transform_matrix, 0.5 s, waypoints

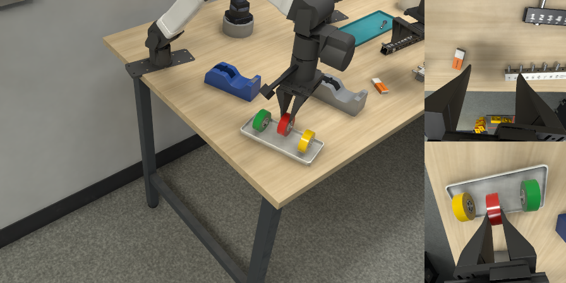R 490 -167 75, 3 2 -100, -90 -44 -3, 18. L 393 296 114, 3 -1 -100, 5 100 -1, 75. Camera 1058 -702 724, -62 37 -70, 48 88 4
right matrix: 0.443 -0.896 0.027 0.490 -0.896 -0.443 0.016 -0.167 -0.003 -0.032 -0.999 0.075; gripper: 0.018
left matrix: -0.998 0.053 0.033 0.393 0.052 0.999 -0.009 0.296 -0.033 -0.007 -0.999 0.114; gripper: 0.075

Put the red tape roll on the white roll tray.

right matrix: 0.450 -0.893 0.017 0.486 -0.893 -0.450 0.012 -0.174 -0.003 -0.021 -1.000 0.060; gripper: 0.013
